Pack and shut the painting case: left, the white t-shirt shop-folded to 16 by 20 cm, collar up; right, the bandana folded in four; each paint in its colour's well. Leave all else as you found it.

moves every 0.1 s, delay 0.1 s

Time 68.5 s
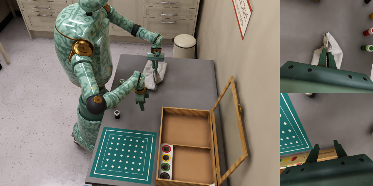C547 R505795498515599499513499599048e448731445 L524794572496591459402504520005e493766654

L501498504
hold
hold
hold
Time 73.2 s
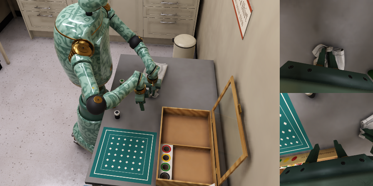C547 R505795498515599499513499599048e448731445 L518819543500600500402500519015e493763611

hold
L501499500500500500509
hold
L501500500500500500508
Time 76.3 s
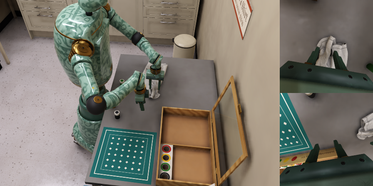C547 R505795498515599499513499599048e448731445 L523808547498598481402502519046e496763623

L511491512489500501495
L513493513489499501500
L513495514489499501500
L510498512491500501500
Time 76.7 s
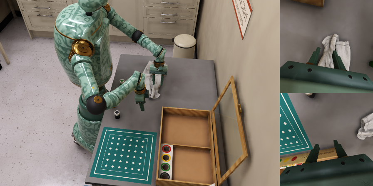C547 R505795498515599499513499599048e448731445 L528805552496594465402503518041e496766633

L508499508494500501500
L504500504
L501500501499500500500
hold
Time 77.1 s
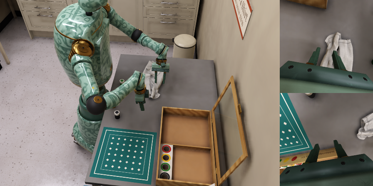C547 R505795498515599499513499599048e448731445 L531804555495591458402503518041e495767638

hold
R499500501500498500500
R499500502500496500500 L499500499
R499499503501494499500 L499500498501500500500
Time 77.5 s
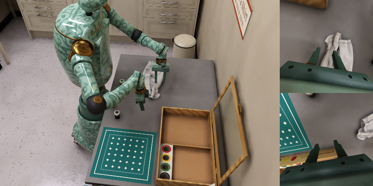C547 R505795498515599499511500599048e448731445 L531804555495590457402503518041e495767638

R499499504501493498500 L499500497501499501500
R499500504501491497500 L499500497
R499500505501489496497 L499501497501499500497
R498500507501486496500 L499502497501498500500
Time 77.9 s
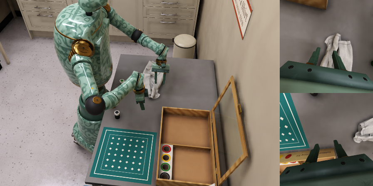C547 R505795500518598502498498600048e447732444 L531805554495591458401502517041e495767637

R498501509502485496496 L499502496501498501500
R498502510502484495500 L499502495501498501500
R498502510502483495500 L499502495501498500500
R498502511502483495500 L499502495502498500500
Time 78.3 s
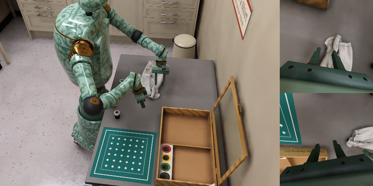C547 R504796504523597509475497597043e445732444 L531806552495591460401501514038e495767635

R498501511502483495496 L499503496502498501497
R498502511502483495500 L499503496
R498503512502483495500 L499503496501499500500
R498503513502483495500 L499503496501498500500
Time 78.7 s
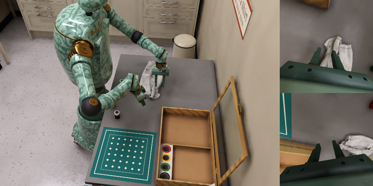C547 R503797509527595518450498587039e442733443 L530807550495592462401500512035e495767632

R498503513502483495496 L500503496501498501500
R498503513502483495500 L500504496501498501500
R498504513501482495500 L499503496502498500500
R498504513501482495500 L499504497502498500500
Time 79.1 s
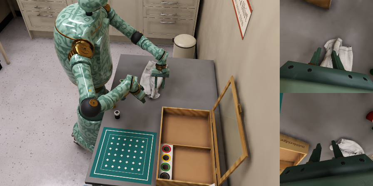C547 R503799514528592527429500571035e442734444 L530809548495593463400498509035e495766630

R498504513502483495495 L499504497501498501497
R498504514502483495500 L499504497501498501500
R498504514502483495500 L499504497
R498504513503484494500 L500504497501499500500
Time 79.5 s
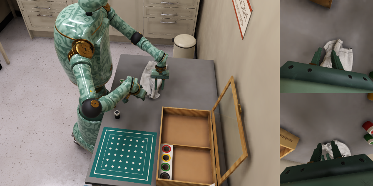C547 R502801520526589536413505550030e442736444 L530811546495594465400497506032e495766628

R498504514503484492500 L499504497501498500500
R497505515503485491500 L499504497
R497506515503486490500 L499505498
R497507515503486490500 L500505498
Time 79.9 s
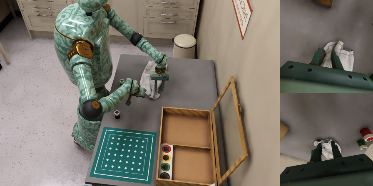C547 R501803526527585546405515529030e443739445 L530813545496594466400497504032e494767626

R497508515504485490500 L499506498
R498509516504486491500 L499506498
R499510517503487491500 L499505498
R500511516502488492500 L500505498
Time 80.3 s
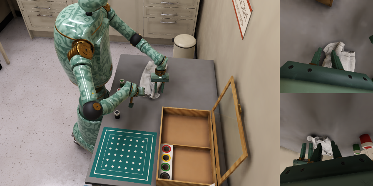C547 R500807533528578556404527509030e442743446 L530816544496594466400497504032e494767625

R500511515502490493500 L500505499
R501512514502494496500e509509507 L499504499
R503513513501497498500 L499503499
R505512511
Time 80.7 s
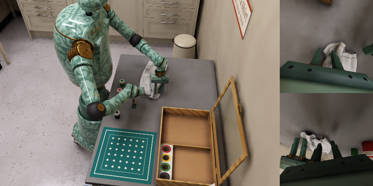C547 R501813540527574561407535497030e445747449 L530818544496594466400497504032e493768624

R504510508 L500501500
R502505504
R500501501
hold
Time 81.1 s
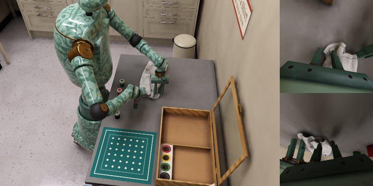C547 R502816543527574562407536497030e448751452 L530818543496594466400497504032e493768624

hold
R501500501500500500503 L499500500
R503500502500501500507 L499501499
R504500503 L499502499
R504501503500500499503 L499502499
R504501503500500499500 L499502500
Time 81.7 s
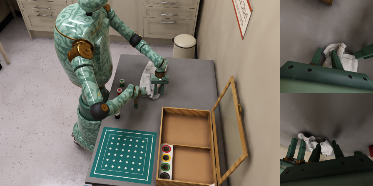C547 R503816544527574561407536498037e449752453 L530819543496594466400497504032e493768623

R503502502 L499502500
R501502502
R500502502 L500501499
hold
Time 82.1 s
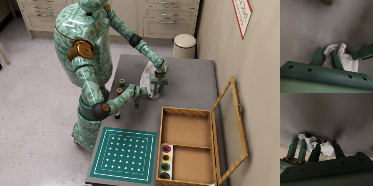C547 R505817545527574561407536498040e450753454 L529820543496594466400497504032e492768623

hold
R500500500
hold
L499500500
hold
R500500501
R500501501 L500501500
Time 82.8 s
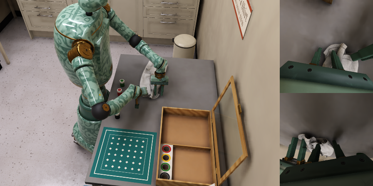C547 R505818545528574561407536498040e450753454 L529820543496594466400497504032e492768623

R500501501
hold
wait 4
R500501501500500500492 L500501500500500500494
R500502501500500500484 L500501500500500500487
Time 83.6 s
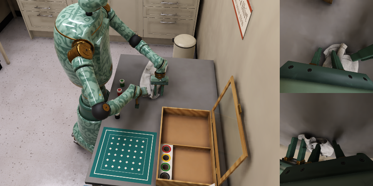C547 R505818545527574561407536498040e450753455 L529820543496594466400497504032e492768623

R499502501
R499501500500500500492 L500501500500500500493
hold
R500501500500500500493 L500501500500500500496
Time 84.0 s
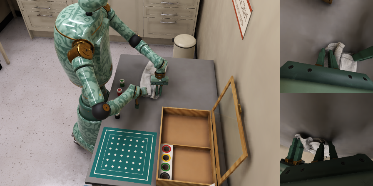C547 R505819545527574561407536498016e450754455 L529820543496594466400497504012e492768623

hold
R499501500
R499500500500500500495 L500501501501500500495
R499500500
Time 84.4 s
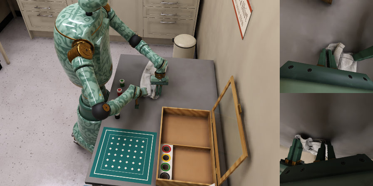C547 R505819545527574561407536498002e450754455 L529820543495594466400497504002e492768623

L500501500500500500500
hold
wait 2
R499497501500501500500 L500498501
R499493502499502500500 L501494502499501499500
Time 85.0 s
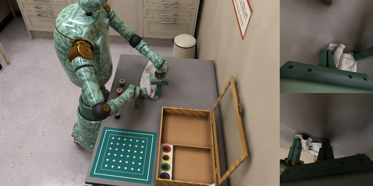C547 R504819545527574561407536498002e450754455 L529820543495594466400497504002e493768622

R498487504498502500500 L501488503497502499500
R496484507498502501500 L501484505496502499500
R496482509498503501500 L502481506496502499500
R497481510498503501500 L503481507496503499500
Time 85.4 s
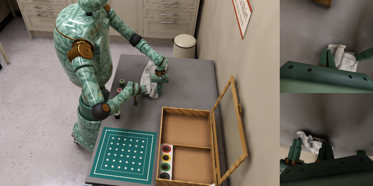C547 R504814547529575559407536500002e450754455 L530816544496593463400498506002e493768626

R498482510498503501500 L502481508496503500500
R499483511498503501500 L502482509496502500500
R499483513498502501500 L503483510497502499500
R498483514498502501500 L503484511497502499500
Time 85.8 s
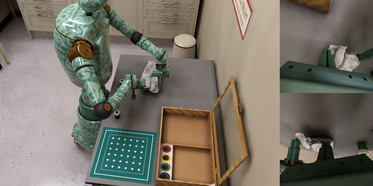C547 R503807551530578555406534504002e453754456 L531807547495590458400499510002e495767631

R499484514498503500500 L503484513497502500500
R499484515498503500500 L503484514497502500500
R499485516498503501500 L503485514497502499500
R500487515 L503487514497502499500
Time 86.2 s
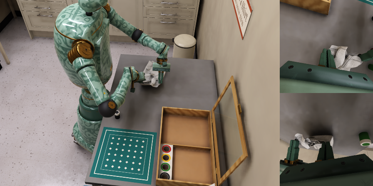C547 R502799558532579552406534507002e459755461 L532801553495589454401501513002e496766638

R500491512499501501500 L502490511
R500494508499501500500 L502493507499501500500
R499497504
L500499501
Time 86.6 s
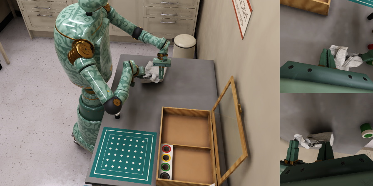C547 R503795563533580549406533508002e464756465 L533796557494587451401502515002e496765643

hold
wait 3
R500499500
R500497503500501501500 L500497503499500500500
R500496506499501501500 L500495506
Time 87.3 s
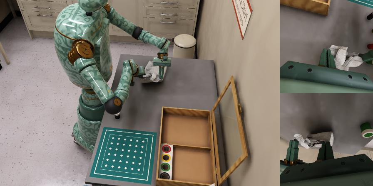C547 R503795563533580549406533509002e464756466 L533796558494587451401501515002e496765643

R500494510498501501500 L500492509498501500500
R501491514498501501500 L500490512497501500500
R502489518498502501500 L501488517497501500500
R502490522498502501500 L501488520496501501500
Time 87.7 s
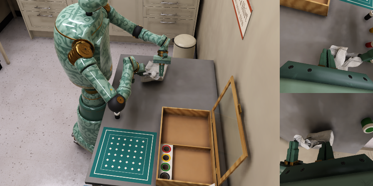C547 R503792567533582547406532510002e469756470 L533793561493585448401502516002e496765647

R502491524497502501500 L502490522496501501500
R503493525497503502500 L502493523495502501500
R504496526497504502500 L504496525495502501500e491503518
R505499526496504502500 L505499526494502502500
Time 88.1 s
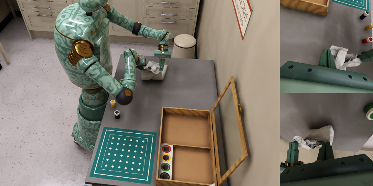C547 R504789577533584543405530512002e479756482 L534789571491582443402501517002e495764656

R507500527496504502500 L506500526494502502500
R509500527496504502500 L508501525494502501500
R508501526495504502500 L508502524494502501500
R507502525495504502500 L507503523494502502500
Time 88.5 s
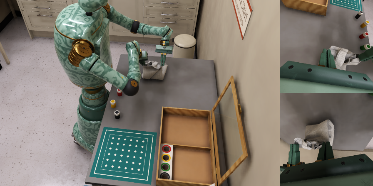C547 R508789589532588536405528516002e487754498 L537789582487576437402501520002e491765663

R508506524496505501500 L506506523494502502500
R508510523496505501500 L506511523494502501500
R507514523496504502500 L506515521494502501500
R506517522496504502500 L506518520494502501500
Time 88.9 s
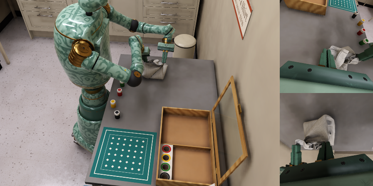C547 R511791600532591527406527521002e490752513 L540792592483569430403500523002e488765668

R505518520496504502500 L505519518494502501500
R505518518496504501500 L505518516495502501500
R505519516497504501500 L504518515495502501500
R504519515497504501500 L503518513496501501500
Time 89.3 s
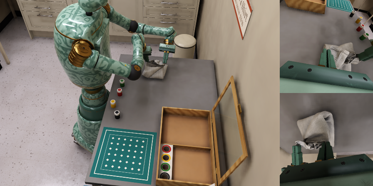C547 R514799609530593519406525525002e490753526 L543800600479562425404500526002e486767668

R503517512497503502500 L503516510496501501500
R502514509498502501500 L502513508497501501500
R502511506499502501500 L502510505498501500500
R501508504 L501507503
